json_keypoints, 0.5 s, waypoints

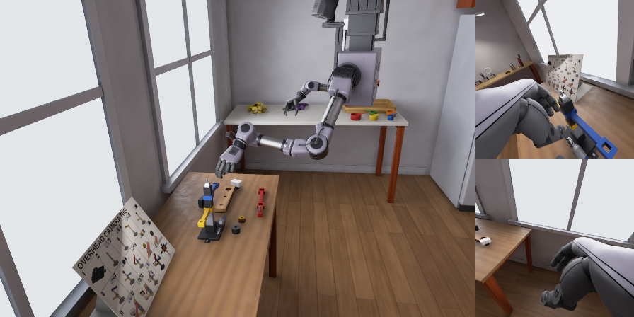R 460 -352 299, -8 46 -88, 99 17 0, 48, tips 15 16 124, 23 78 126, 5 79 125, -11 40 66, -27 38 59. L 473 635 274, 29 13 -95, -2 -99 -14, 26, tips 15 -29 123, 22 -69 125, 5 -69 124, -11 -40 65, -27 -37 59. Base. Camera -196 1803 897, 42 -83 -38, -90 -43 -5
{"right": {"points": [469.5, -407.7, 404.5, 426.3, -357.9, 298.7, 493.1, -346.4, 298.5], "thumb": [15.0, 15.6, 124.4], "index": [23.3, 78.1, 125.7], "middle": [5.0, 78.6, 125.2], "ring": [-11.3, 40.2, 66.1], "little": [-27.0, 37.5, 59.4]}, "left": {"points": [438.9, 619.5, 388.2, 472.9, 612.5, 271.1, 473.7, 657.7, 277.5], "thumb": [15.5, -28.6, 123.1], "index": [22.5, -69.4, 124.7], "middle": [5.0, -69.3, 124.2], "ring": [-11.3, -39.9, 65.3], "little": [-27.0, -37.3, 58.8]}, "base": [0.0, 0.0, 0.000]}

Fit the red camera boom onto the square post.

{"right": {"points": [469.1, -407.9, 404.5, 426.0, -358.1, 298.7, 492.9, -346.6, 298.5], "thumb": [15.1, 15.5, 124.4], "index": [23.8, 78.1, 125.7], "middle": [5.0, 78.7, 125.2], "ring": [-11.4, 40.3, 65.6], "little": [-27.4, 37.9, 59.0]}, "left": {"points": [435.9, 487.9, 318.1, 428.6, 488.0, 195.3, 457.2, 533.3, 205.7], "thumb": [14.6, -22.0, 124.6], "index": [22.4, -71.7, 125.3], "middle": [5.0, -71.7, 125.6], "ring": [-11.4, -40.0, 65.6], "little": [-27.1, -37.8, 59.4]}}
